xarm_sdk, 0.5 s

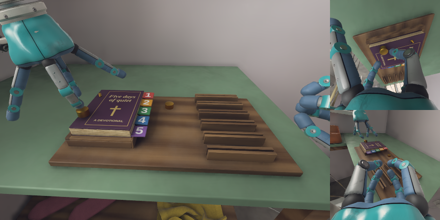R 363 -125 129, 43 89 -14, 68 -42 -59, 20, tips 0 -17 123, 17 0 123, 0 16 123, -17 0 123. L 379 224 96, 13 -17 -98, 76 65 -1, 31, tips 0 22 123, 95 0 109, 0 -22 122, -90 0 114. Base. Head 12 34. Camera 164 18 234, 82 17 -55, 20 -98 0
right.set_servo_cartesian([363.4, -125.3, 129.3, -103.3, -52.4, -15.1])
right.set_gripper_position(134)
right.move_thumb(0.0, -16.8, 123.0)
right.move_index(16.6, 0.0, 123.1)
right.move_middle(0.0, 16.4, 122.9)
right.move_ring(-16.8, 0.0, 122.8)
left.set_servo_cartesian([379.4, 224.1, 95.5, -179.4, 12.4, 130.5])
left.set_gripper_position(210)
left.move_thumb(0.0, 22.3, 122.8)
left.move_index(95.2, 0.0, 109.4)
left.move_middle(0.0, -22.4, 122.5)
left.move_ring(-90.4, 0.0, 113.5)
base.move(0.0, 0.0, 0.0)
head.move(11.5, 33.5)

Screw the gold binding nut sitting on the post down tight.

right.set_servo_cartesian([363.7, -125.3, 129.1, -103.3, -52.4, -15.1])
right.set_gripper_position(135)
right.move_thumb(0.0, -17.6, 122.6)
right.move_index(16.3, 0.0, 123.0)
right.move_middle(0.0, 16.5, 122.9)
right.move_ring(-17.2, 0.0, 123.1)
left.set_servo_cartesian([380.9, 221.7, 95.6, -180.1, 0.4, 176.1])
left.set_gripper_position(212)
left.move_thumb(0.0, 22.4, 122.8)
left.move_index(96.0, 0.0, 108.4)
left.move_middle(0.0, -21.7, 122.4)
left.move_ring(-94.4, 0.0, 109.8)
